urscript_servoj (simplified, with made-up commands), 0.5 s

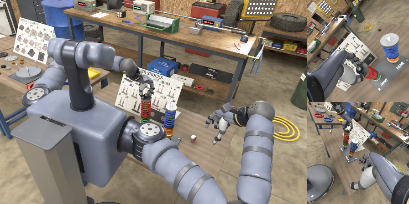R joints 84 121 -61 121 136 -81 -18, 261 -401 1122, -17 28 -94, 87 50 0, 48, tips 15 4 124, 15 90 125, 6 44 74, -10 40 66, -22 39 60. L joints 102 23 -92 113 66 -75 73, 485 -28 1037, 0 -1 -100, -92 38 0, 34, tips 15 -23 124, 23 -71 125, 6 -72 125, -10 -43 56, -22 -42 50. Torso joints 672. Base. Camera -372 -400 1687, 75 29 -60, 39 -92 5
right: servoj([1.4648, 2.1127, -1.0662, 2.1064, 2.3778, -1.4159, -0.3109])
right: rq_move(127)
right: set_thumb([0.015, 0.004, 0.124])
right: set_index([0.015, 0.090, 0.125])
right: set_middle([0.006, 0.044, 0.074])
right: set_ring([-0.010, 0.040, 0.066])
right: set_little([-0.022, 0.039, 0.060])
left: servoj([1.7775, 0.4050, -1.5978, 1.9784, 1.1595, -1.3092, 1.2661])
left: rq_move(165)
left: set_thumb([0.015, -0.023, 0.124])
left: set_index([0.023, -0.071, 0.125])
left: set_middle([0.006, -0.072, 0.125])
left: set_ring([-0.010, -0.043, 0.056])
left: set_little([-0.022, -0.042, 0.050])
set_torso([0.672])
set_base([0.000, 0.000, 0.0000])

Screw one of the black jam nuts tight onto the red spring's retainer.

right: servoj([1.4636, 2.1096, -1.0590, 2.1092, 2.3772, -1.4160, -0.3028])
right: rq_move(128)
right: set_middle([0.006, 0.043, 0.074])
right: set_little([-0.021, 0.039, 0.059])
left: servoj([1.8687, 0.1776, -1.6784, 1.8565, 1.2430, -1.6878, 1.9602])
left: rq_move(184)
left: set_thumb([0.015, -0.025, 0.124])
left: set_index([0.023, -0.070, 0.125])
left: set_middle([0.006, -0.067, 0.125])
left: set_ring([-0.010, -0.040, 0.066])
left: set_little([-0.021, -0.039, 0.059])
set_base([0.000, 0.000, 0.0003])
